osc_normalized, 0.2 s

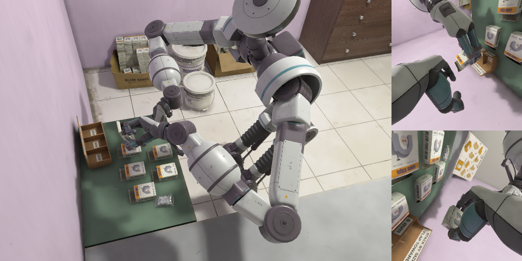R 668 29 971, 98 -1 -18, 1 100 0, 62, tips 22 15 153, 29 98 154, 6 98 154. L 709 121 1067, 95 -1 -30, 4 100 8, 21, tips 24 -30 133, 25 -87 135, 9 -55 93. Base. Camera 727 979 2036, -23 -63 -74, -95 31 3

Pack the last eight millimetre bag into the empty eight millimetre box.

[-0.001, -0.042, 0.000, 0.000, 0.000, 0.000, 0.21, 0.000, 0.000, 0.000, 0.000, 0.000, 0.000, 0.000, 0.000, 0.000, -0.016, 0.030, -0.037, -0.004, 0.066, 0.000, 0.63, 0.001, 0.011, 0.001, -0.002, -0.009, 0.001, 0.000, 0.000, 0.000, 0.000, 0.000, 0.000]
